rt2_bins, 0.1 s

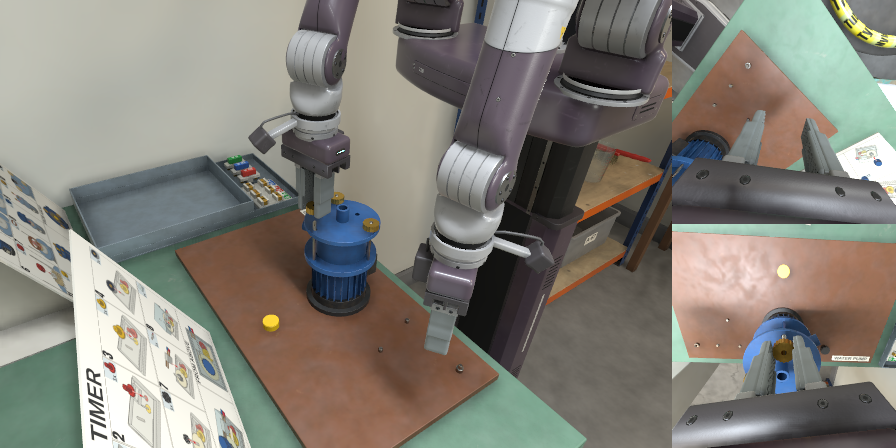R 443 7 234, 0 -1 -100, 24 -97 1, 24. L 414 270 179, 1 0 -100, 81 58 0, 46. Base. Camera 784 547 639, -48 -67 -57, -83 56 3

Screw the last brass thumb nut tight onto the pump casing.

0 128 128 127 128 128 128 254 128 128 128 128 128 128 130 128 128 128
